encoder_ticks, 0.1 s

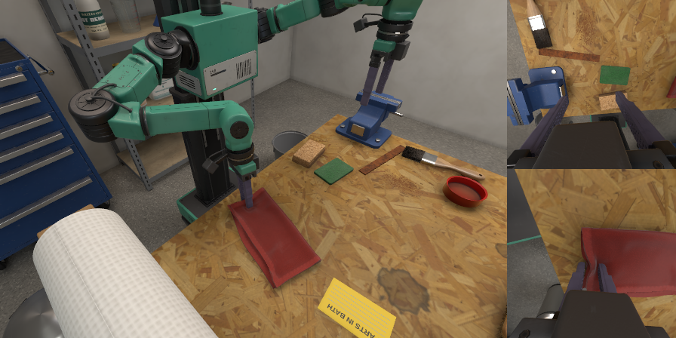R joints 59 71 -75 131 66 -84 -12, 410 -234 16, 12 -4 -99, 94 -31 12, 22. L joints 114 26 -97 75 110 -99 49, 536 127 231, 0 0 -100, 0 -100 0, 80. Torso joints 653. Camera 743 -539 540, -52 52 -67, 72 69 -2
2717,2861,1199,3540,2803,1094,1909,22,3346,2347,940,2905,3299,924,2607,80,653

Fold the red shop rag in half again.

2717,2855,1198,3530,2803,1095,1904,12,3345,2345,940,2902,3299,924,2606,80,653
